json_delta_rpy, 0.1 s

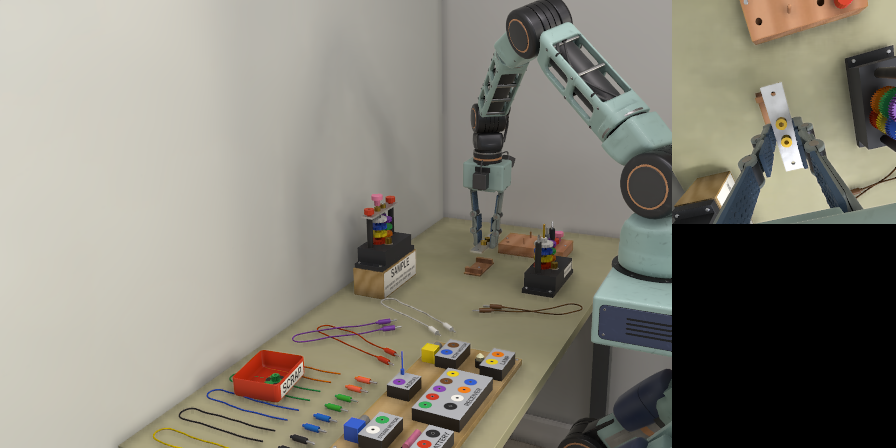R 456 -351 748, 1 0 -100, -100 1 -1, 26. Base. Camera -141 1310 1358, 49 -82 -31, -86 -50 -5

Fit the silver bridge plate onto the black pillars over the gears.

{"arm": {"position": {"x": -15.6, "y": 2.4, "z": 17.5}, "grip": 0.12}}
